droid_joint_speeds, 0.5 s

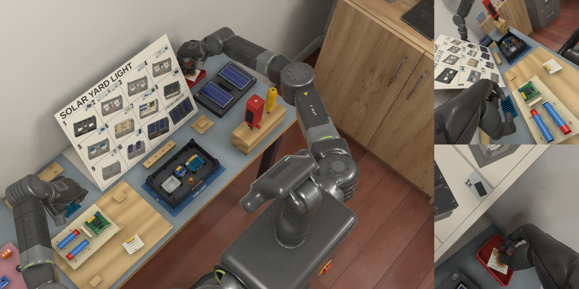R joints 81 39 -94 42 104 -41 -19, 676 -383 864, 0 0 -100, 97 25 0, 4, tips 14 36 125, 24 54 126, 6 55 125, -10 42 58, -22 41 52. L joints 85 45 -87 73 113 -73 -67, 528 232 927, 0 12 -99, 0 99 12, 15, tips 17 -26 107, 17 -66 108, 6 -45 63, -10 -43 56, -22 -41 51. Torso joints 300. Base. Camera -116 462 2347, 30 -41 -86, -73 -68 6

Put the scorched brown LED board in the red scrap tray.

[-0.09, -0.06, 0.05, -0.11, 0.03, 0.04, -0.10, 1.00, -0.002, 0.002, -0.002, 0.000, 0.000, 0.000, 0.000, 0.000, 0.000, 0.000, 0.000, 0.000, 0.000, 0.000, 0.000, 0.00, -0.01, 0.00, -0.01, 0.00, 0.00, 0.00, 1.00, 0.000, 0.000, 0.000, 0.000, 0.000, 0.000, 0.000, 0.000, 0.000, 0.000, 0.000, 0.000, 0.000, 0.000, 0.000, -0.001, 0.000, 0.000, 0.000]
